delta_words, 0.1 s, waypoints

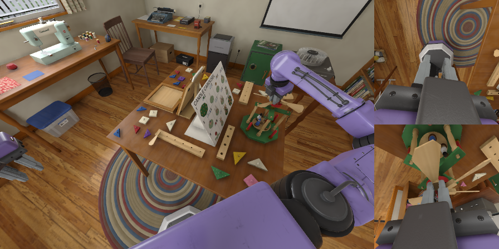R 409 427 483, 37 92 15, -39 0 92, 11. L -444 376 131, 0 100 0, 61 0 80, 27. Base. Camera 1427, 0 79 62, 100 0 0

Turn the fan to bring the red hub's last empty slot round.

R left 2 away 7 cw 16 close 5 L right 0 tipaway 0 B500500500
